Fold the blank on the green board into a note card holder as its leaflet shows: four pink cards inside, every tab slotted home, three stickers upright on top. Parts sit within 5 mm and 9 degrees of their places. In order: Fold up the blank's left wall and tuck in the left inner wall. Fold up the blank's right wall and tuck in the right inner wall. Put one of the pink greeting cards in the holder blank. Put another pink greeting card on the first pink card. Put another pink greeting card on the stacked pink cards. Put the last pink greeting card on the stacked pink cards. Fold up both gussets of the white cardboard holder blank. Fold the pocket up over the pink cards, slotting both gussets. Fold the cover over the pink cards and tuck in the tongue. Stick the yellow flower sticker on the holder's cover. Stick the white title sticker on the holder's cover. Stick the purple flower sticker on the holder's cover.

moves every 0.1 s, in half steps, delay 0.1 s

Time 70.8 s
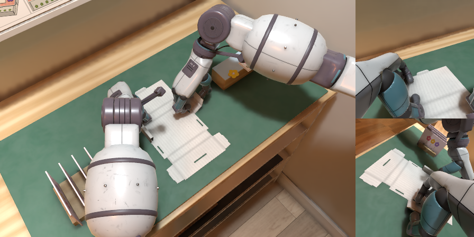C558 R510688384511599509421514440015t524533633i526583636m509555593e620637348 L470693383525594524562503422020t526470631i525414634m509446591e480653235

R497502501497500503500t500501500i500498500
R495504498489500515500i500498499
R493506497484498521500t501504498i501495498m500500497
R495504498487498514500t501510496i502490496m500499496
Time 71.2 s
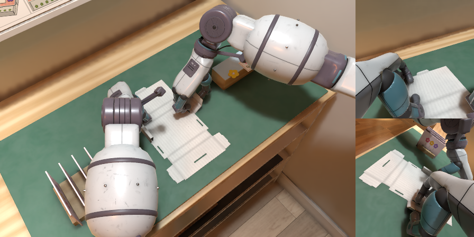C558 R509688384506600505421508440014t524534633i526582635m509555593e621638347 L470693383525594524562503422020t526470631i525414634m509446591e480653235

R492498499497500503500
R492500499506502492500t501512496i502490496m500500496
R493502501510500487500t500506498i500496498m500500496
R495504502507500490500t500506498i500496498m500500496
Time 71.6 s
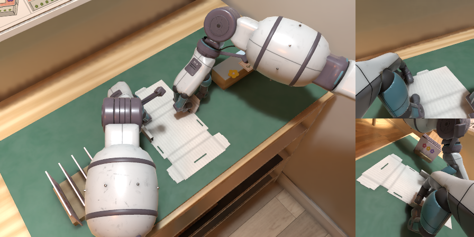C558 R508688383502600502421503439000t525543630i528571631m509554589e621639346 L470693383525594523562503422019t526470631i525414634m509446591e480653235

Rt500505498m500500496
Rt501511497i501492498m500500496
R499504502504500495500i501491498m500500496
R501504503514500484500t501511497m500500496
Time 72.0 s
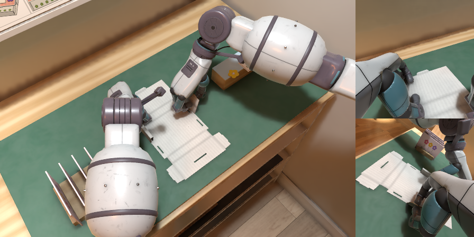C558 R508688383506600505421508439000t525547629i528569630m509555584e620638347 L470693383525594523562503422019t526470631i525414634m509446591e480653235

R500506504521500472500t501511496i502490497
R500508504523500469500t501512495m500501497
R500508504521500472500t501513494i502490496
R501506503513500480500t501514493i501490495
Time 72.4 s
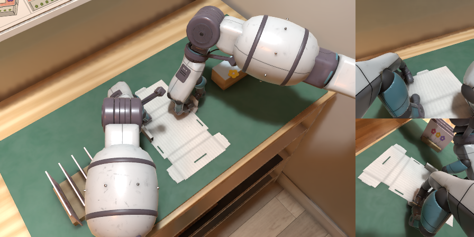C558 R509688384523596518424529442000t526548631i529566632m509556580e616634349 L470693383525594523562503422019t526470631i525414634m509446591e480653235

R501504503508500488500i500489495
hold
hold
hold
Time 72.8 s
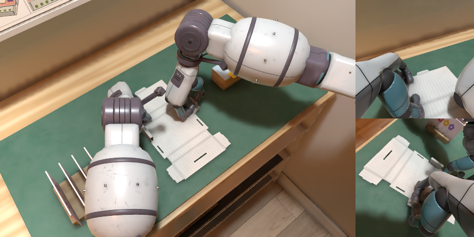C558 R509689385532591525427541445000t526548632i533565633m509556579e612633350 L470693383525594523562503422020t526470631i525414634m509446591e480653235

hold
Rt501510495i497491495
R504502502497498503500t500502499i499498499
R509504504485498520500t500499500i500501500
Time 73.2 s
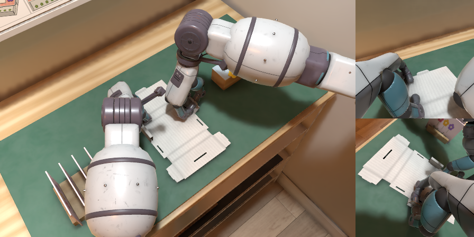C558 R509689385532591525427541445000t526548632i533565633m509556579e612633350 L470693383525594523562503422020t526470631i525414634m509446591e480653235

R513506506473498536500t500500499i500500499
R512502508465500544500t500500499i500500499
R508498508466500542500
R504500506479500528500t500497500i499504500m500499506
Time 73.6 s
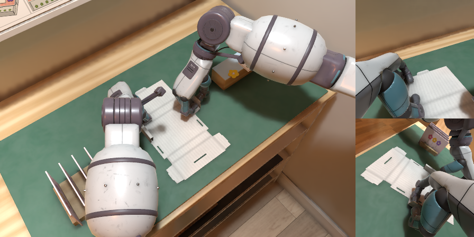C558 R510689384512599509422515440000t526546633i534567633m509556579e620637348 L470693383525594523562503422020t526470631i525414634m509446591e480653235

Rt499492501i496510501m500498509
Rt498487502i494514502m500500508
Rt499488502i495512502m500500508
Rt499495500i496507501m500500506
